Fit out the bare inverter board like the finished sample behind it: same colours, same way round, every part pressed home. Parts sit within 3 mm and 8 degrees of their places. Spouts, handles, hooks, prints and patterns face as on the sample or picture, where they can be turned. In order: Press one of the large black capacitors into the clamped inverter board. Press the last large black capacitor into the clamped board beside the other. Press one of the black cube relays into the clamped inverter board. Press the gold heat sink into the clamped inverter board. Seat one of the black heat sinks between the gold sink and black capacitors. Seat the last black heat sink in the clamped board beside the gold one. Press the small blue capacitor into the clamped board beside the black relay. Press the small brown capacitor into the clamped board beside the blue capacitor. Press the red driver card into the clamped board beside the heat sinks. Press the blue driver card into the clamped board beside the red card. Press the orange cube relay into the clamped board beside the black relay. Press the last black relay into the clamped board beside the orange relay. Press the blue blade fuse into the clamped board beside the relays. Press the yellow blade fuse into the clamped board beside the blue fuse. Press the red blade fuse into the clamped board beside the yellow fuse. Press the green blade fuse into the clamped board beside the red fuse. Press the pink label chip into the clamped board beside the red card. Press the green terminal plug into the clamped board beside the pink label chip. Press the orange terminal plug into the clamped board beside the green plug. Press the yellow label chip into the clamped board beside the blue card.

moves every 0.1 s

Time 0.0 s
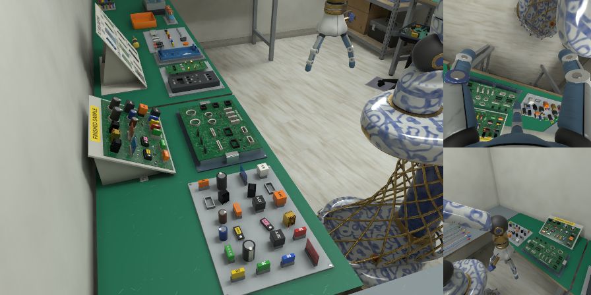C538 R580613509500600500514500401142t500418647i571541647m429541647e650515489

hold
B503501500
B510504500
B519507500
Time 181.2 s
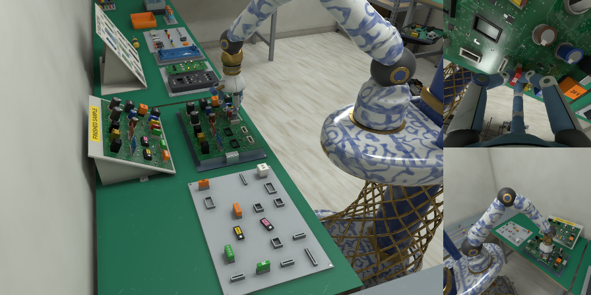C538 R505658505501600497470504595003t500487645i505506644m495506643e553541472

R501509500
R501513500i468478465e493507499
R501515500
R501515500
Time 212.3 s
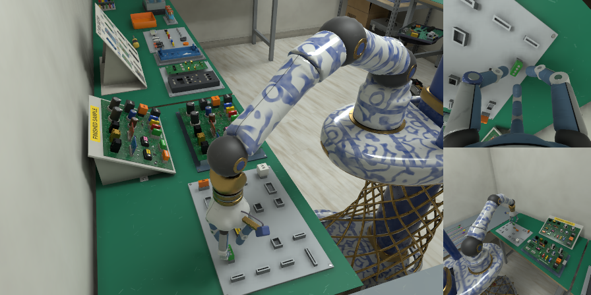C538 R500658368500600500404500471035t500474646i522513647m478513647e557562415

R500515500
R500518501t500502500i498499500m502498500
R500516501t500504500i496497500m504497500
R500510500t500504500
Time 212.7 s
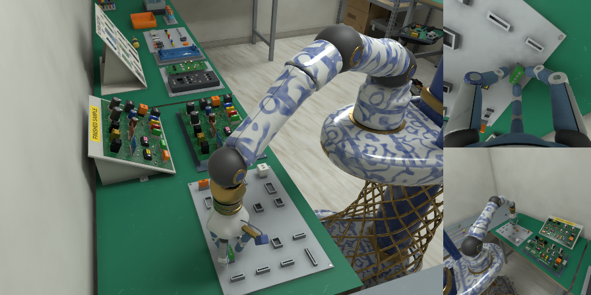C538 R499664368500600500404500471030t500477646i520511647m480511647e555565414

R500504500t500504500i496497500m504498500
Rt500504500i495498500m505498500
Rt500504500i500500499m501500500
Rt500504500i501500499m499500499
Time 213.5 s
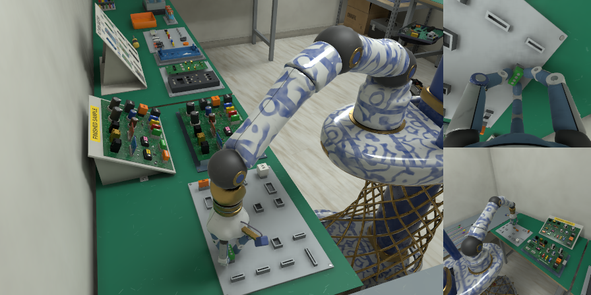C538 R499665368500600500404500471020t500483646i516510646m484510646e555566414

Rt500506497m509494496
R500496500t500507497i495495497
R500490501i497496498m505495497
R501477504t500508497m504495498
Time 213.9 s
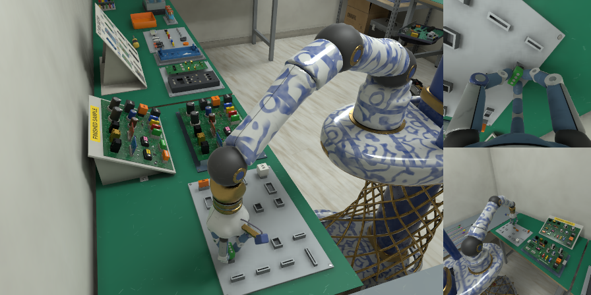C538 R499662368500600500404500471016t500483646i513509645m487509645e556565415

R502468510i497495498
R503468522
R504474534501500499500
R505484544
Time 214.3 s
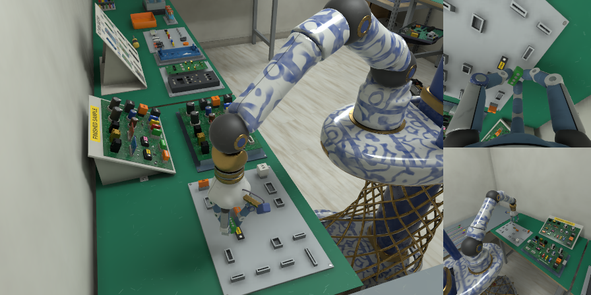C538 R501650379500600500404500471016t500483646i513509645m487509646e559553421

R507494551501500498500i498495499m503494498
R508499555
R507500556
R507500556501500499500
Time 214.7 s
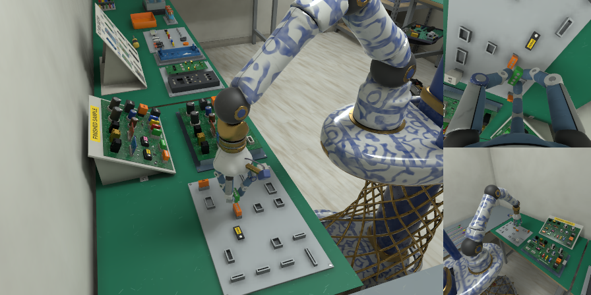C538 R504650402501600500404501471016t500483647i513509645m487509646e561542433

R508500556501500498500
R508499556
R507499556501500498500t500508496i498494498m502493498
R507499556
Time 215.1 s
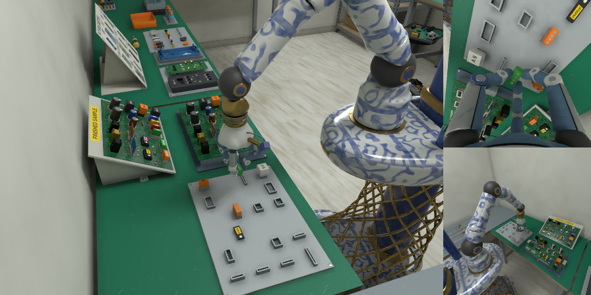C538 R507650426504600501404504471016t500483646i513509645m487509646e563535444

R507500556
R508500556501500499500t500507497i495496497m507496496
R507500556501500498500
R507500556
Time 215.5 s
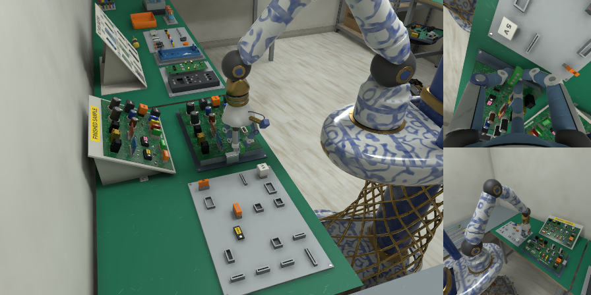C538 R509650450505600501405505471014t500483646i512509645m490509644e564532455

R507500556501500499500
R508499555501500499500m501496499e503497517
R508500554501500498500e501499517
R507502550
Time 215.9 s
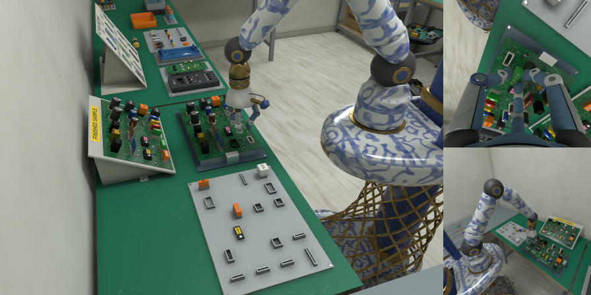C538 R513650473507600501405507471014t500483646i512509645m491509644e565530464

R506505544501500499500
R504509531
R502513518
R501511508
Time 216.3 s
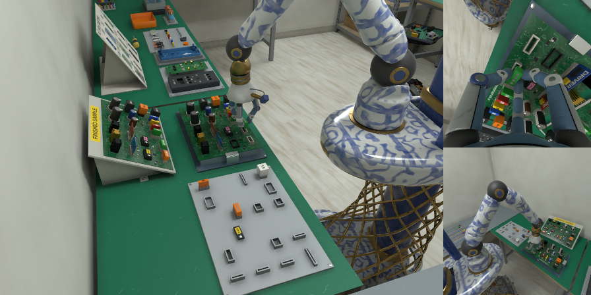C538 R514654485508600502405508471014t500483646i512509645m490508644e563532470

R500506503
hold
R500501500i496494497m501495499
hold
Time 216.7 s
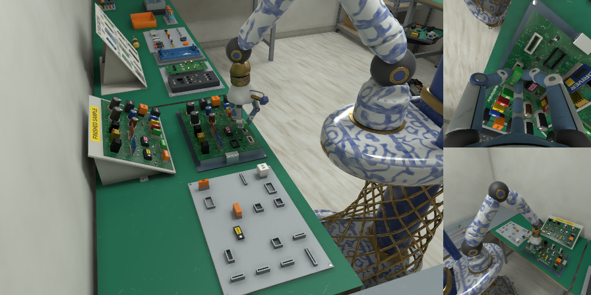C538 R514655485508600502405508471014t500483646i512509645m490508644e562533470

hold
R501501499501499500500
R501503499502498500500
R500507499
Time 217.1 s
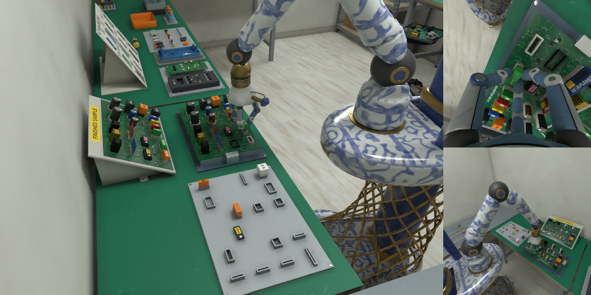C538 R514656485508600504405508469014t500483647i512509645m490508644e561533469

R500508500
R500505501
Ri498494498
hold
hold
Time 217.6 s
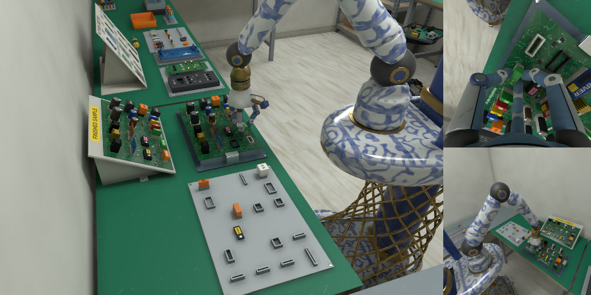C538 R514658485507600504405508469014t500483647i512509645m490508644e560534469

R500502500t500504498i499497499m500497499
R500503500t500500499i499500500m500499500
Rt500499500i501500500m499500500
Rt500498500i502501500m498501500
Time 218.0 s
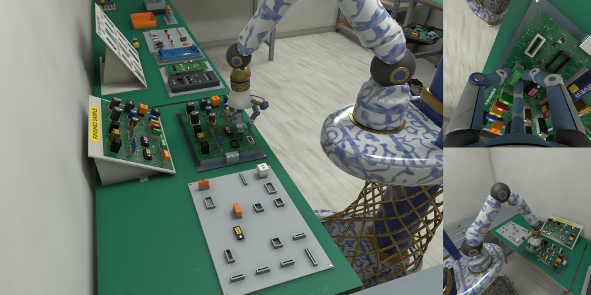C538 R514659485507600504405508469016t500481646i513510645m490509644e559534469

Rt500498500m497501500
R501499500t500497500i503501500m496501500
R501493500499500502500t500497500i504501500m496502501
R501487500498500505500t500499500i502500500m498500501
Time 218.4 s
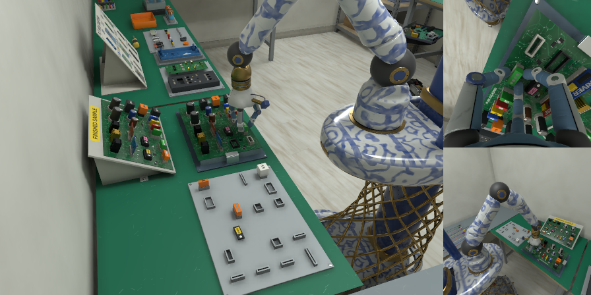C538 R514657485506600503405506469023t500478646i516511645m486511645e561534470

R503484501497500506500m499500500
R505487502497500504500t500503500i502499502m497499502
Rt500505500i500499502m500498502
R501500501500500501500i499498501
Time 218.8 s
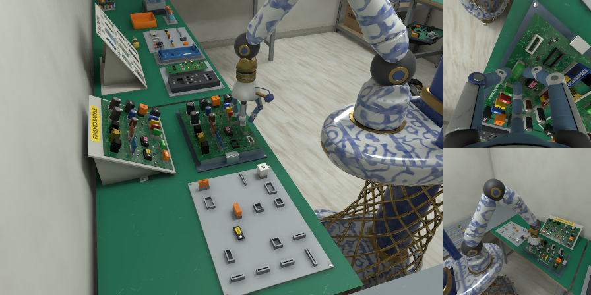C538 R515653485500600500405500469022t500482646i517510647m485510647e566529472

Rt500505500i496498500m503497500
Rt500505500i496497500m505497500
R500501500t500505500i496498500m505497500
Rt500505500i496498500m504497500
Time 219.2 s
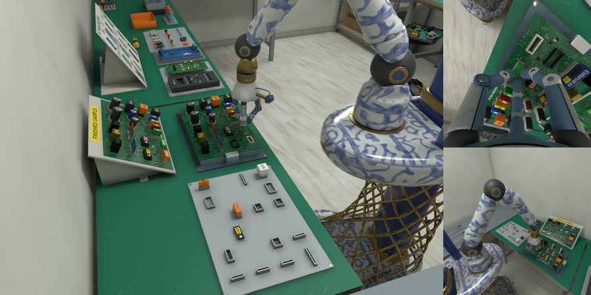C538 R515654485500600500405500469011t500487647i513507647m489506647e566530472

R500501500t500505500i496498500m505497500
R501501500t500505500i496498500m505497500
R501504500t500505500i496497500m505497500
R500508500t500505500i496497500m504498499
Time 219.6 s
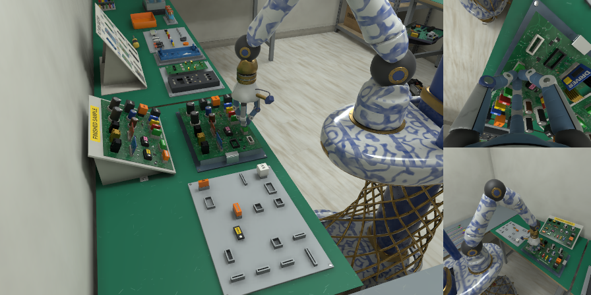C538 R515655485500600500405500469000t500492647i509505647m494504647e566530472

R500510500i496497500
R501513499t500502499i497499500m501499500
R501513500t500506497i495498497m506497497
Rt500509495i491496495m510495495
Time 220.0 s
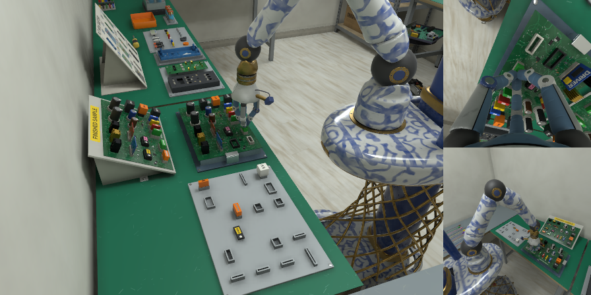C538 R515655485499600500405499469000t500493647i508503646m494503646e565530472

Rt500512494i488494493m513493493
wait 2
R502508499t500510495
R502502498m512493494
R501490497t500503497i496498497m505497497
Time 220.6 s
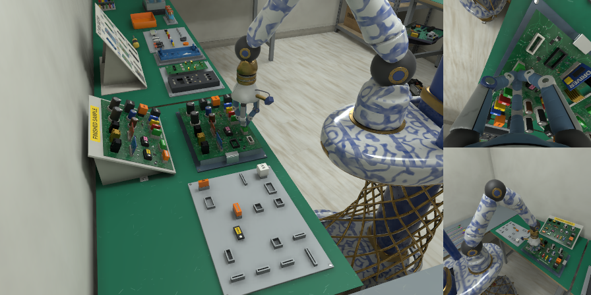C538 R515655485499600501405500469000t500494647i507504646m494503646e566530472

R500479494t500490499i507504500m493504499
R498477486t500482500i514508501m485509500
R497485476t500483500i514508501m485509500
R495493463i510506501m489506501
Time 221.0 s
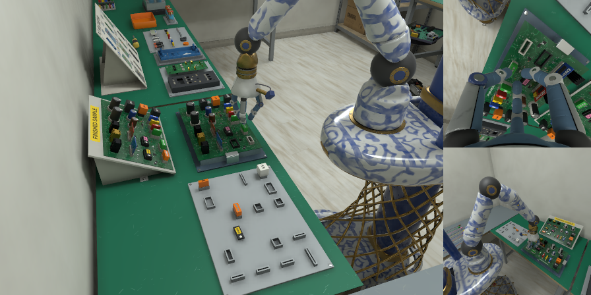C538 R515647480500600500405500469024t500478647i517510646m483510646e570527469

R494497454t500496500
R493499448
R493500446499500500500
R493501446
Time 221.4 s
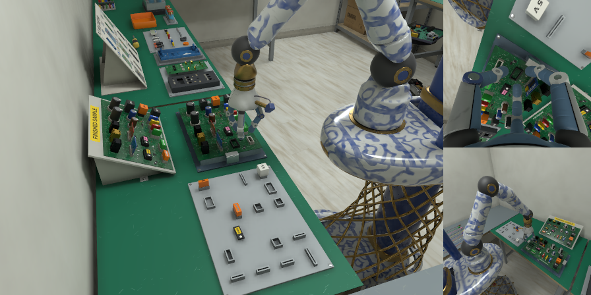C538 R512647459500600501405500469034t500474647i522512647m479512646e570527460

R493500446499501500500
R493500446
R493500446
R493500446
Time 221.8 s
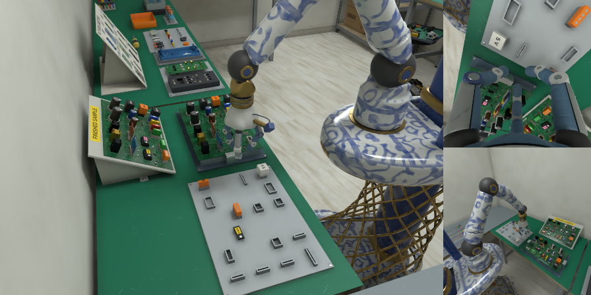C538 R509647436500600500405500470034t500474647i522512647m479512646e568530451

R493501447
R493503447
R493507448
R494512454
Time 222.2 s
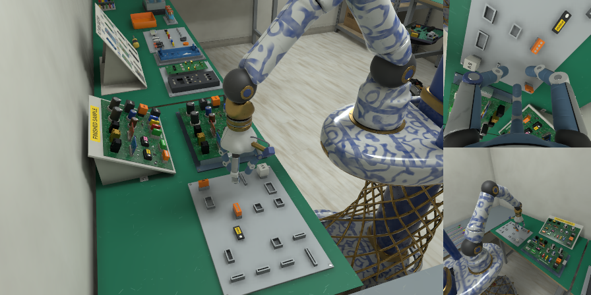C538 R507648413500600501405500470034t500474647i522512647m479512646e564536440

R495517462499501500500
R497518474
R499517485
R499511494
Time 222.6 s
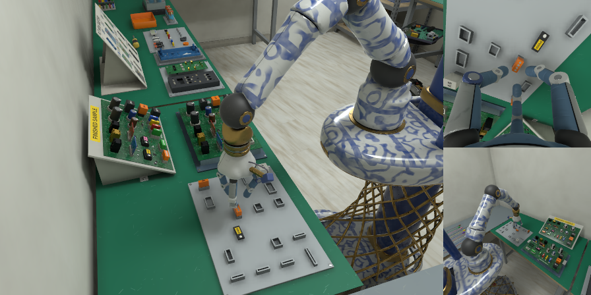C538 R505655401501600500404501471034t500474647i522512647m479512646e560543433

R499505498
R500501500
hold
hold
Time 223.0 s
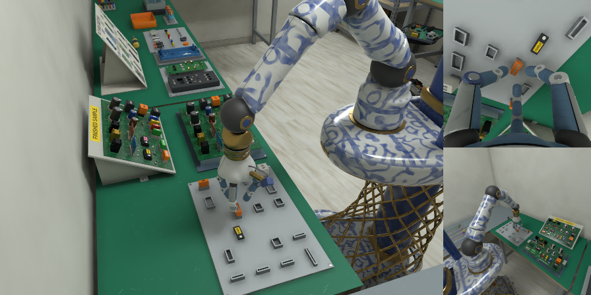C538 R505657401500600500404500471034t500474647i522512647m479512646e560543432

R500500500
R500501500
R500505500
R500509500
R500515500
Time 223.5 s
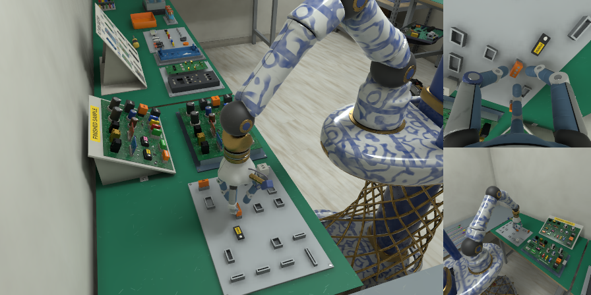C538 R505659400500600500404500471034t500474647i522512647m479512646e559544432

R500519500t500503500i498499500m502499500
R500516501t500505500i496498500m504498500
R500510501t500505500
R501504500t500505500i496498500m504498500
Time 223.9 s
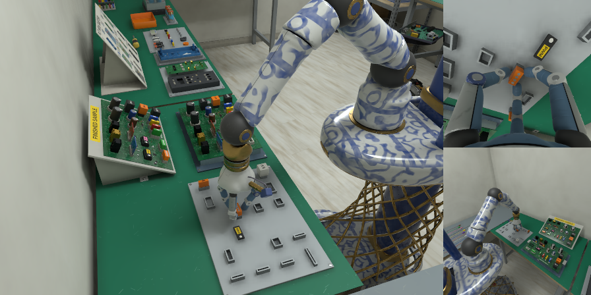C538 R505665401500600500404500471026t500479647i519511647m482511646e557548430

Rt500505500i496497500m504498500
Rt500505500i500499500m499500500
Rt500505500i501500500m499500500
Rt500501499i497498499m503498499
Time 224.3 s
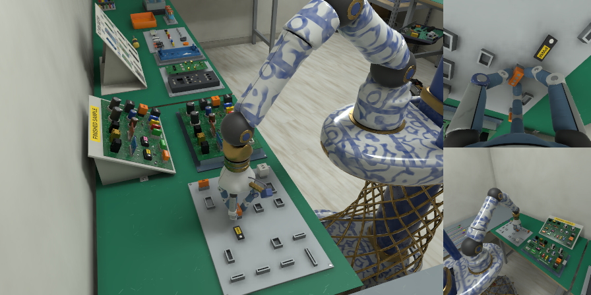C538 R505665401500600500404500471023t500484647i518511647m482511647e557548430

Rt500503498i492495497m508495497
Rt500506497i489493495m511493495
Rt500507497
R500499501t500508497i494494497m506494497
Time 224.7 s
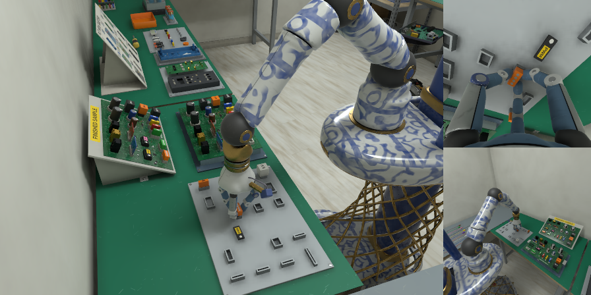C538 R505665401500600500404500471016t500483647i512509645m488509645e557548430

R500495501t500508496i497495498
R500489501m503495498
R501477504t500507497i494495497m505495497
R502468510
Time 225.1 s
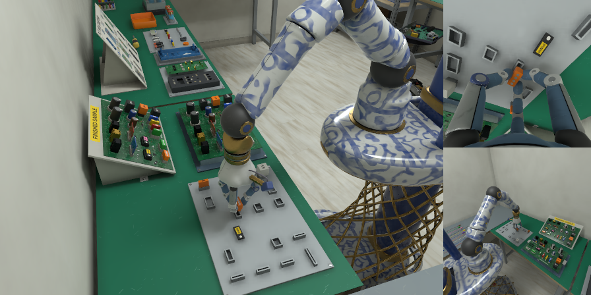C538 R506659402500600500404500471015t500483646i512509645m488509645e559545432

R504468522
R506475534501500499500
R508486545501500498500
R510495552501500497500
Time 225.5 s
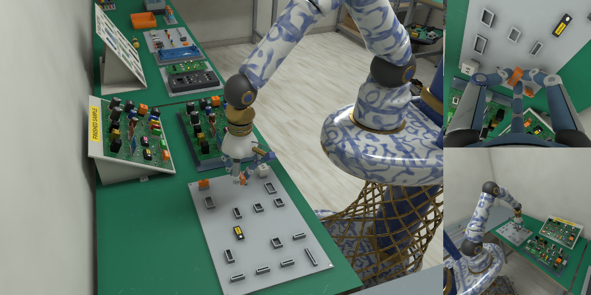C538 R508650417501600500404501471015t500483647i511509645m488509645e564536441

R511499556
R511500557501500498500
R511500557501500498500
R510499556501500498500
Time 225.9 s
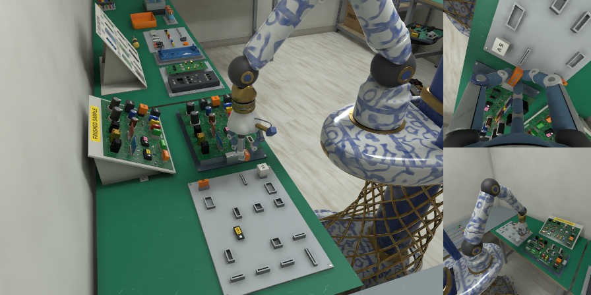C538 R513650441504600501404504471015t500483647i511509645m488509645e566531452

R511499556501500498500
R511500555502500498500
R509502551502500498500i496494498
R508505544501500498500
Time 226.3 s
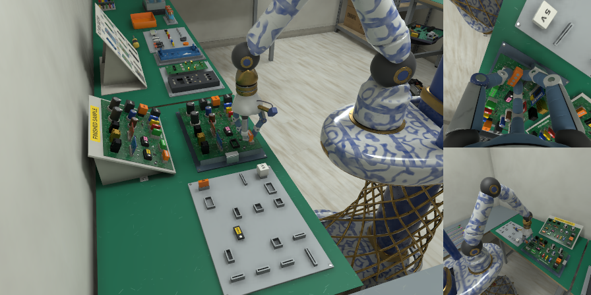C538 R517650464506600502405507471015t500483647i511509645m488509645e568528461

R506510531
R504513519501500499500
R502511509i495495497
R501506503
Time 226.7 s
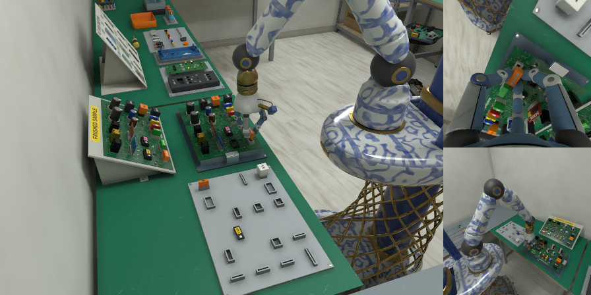C538 R518655471508600502405508471015t500483647i511509646m488509645e565530465

R500502501
hold
hold
R500500499
hold
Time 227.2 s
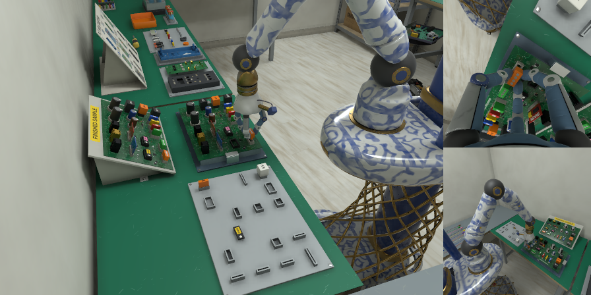C538 R518656471508600503405508471015t500483647i511509646m488509645e565530465

hold
R500502500498500499500
R499504500
R499507501498500499500
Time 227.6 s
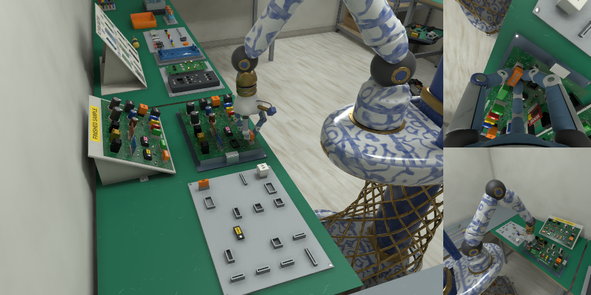C538 R518657471509600501405509471015t500483647i511509646m488509645e564531466

R500508500
R501506500
hold
hold
R500499500
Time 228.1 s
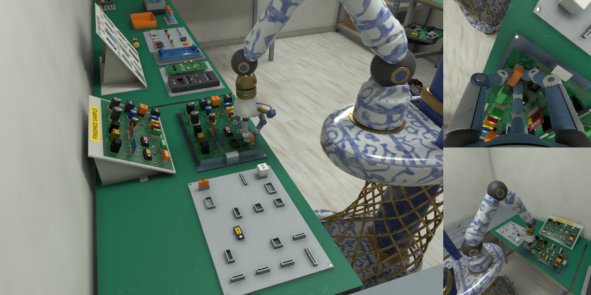C538 R518659471509600500405509470015t500483647i511509646m488509645e562532466

Ri496495497
R500501500t500504498i499497498m502497499
R500502500t500499499i504500500m497500501
R500502500t500495500i508502501m493502502
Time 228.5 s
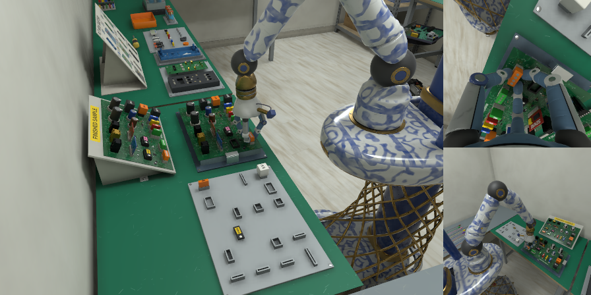C538 R518659471509600500405509470018t500482646i513509645m487509645e562533466

Rt500495500i508502501m492502501
Rt500496500i507502501m492502501
R500499500i503501501m497501501
R500492500500501503500
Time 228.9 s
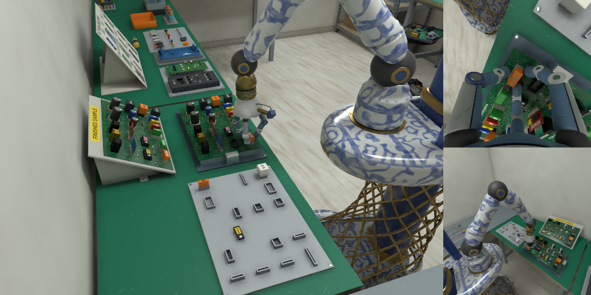C538 R518659471509600500405508471030t500477646i520512647m479511647e562533466

R501485500500501506500t500502500i498499500m502499500
R504484501500500506500t500503499i496498498m504498498
R505487501500500505500t500501501i498499500m503499500
R504493501500500503500t500504500i496498500m504498500
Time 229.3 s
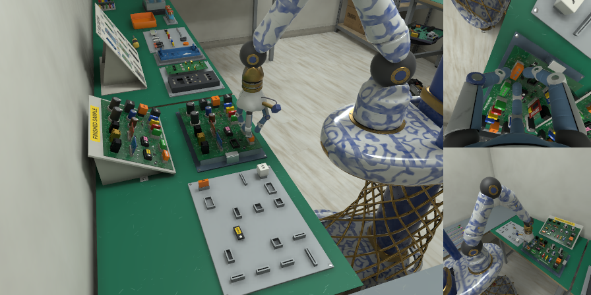C538 R519653471500600500404500471025t500479646i518510646m483510646e569528467

R502499500
R500502500t500505500i496498500m504497500
Rt500504500i496498500m504497500
Rt500504500i496498500m504498500
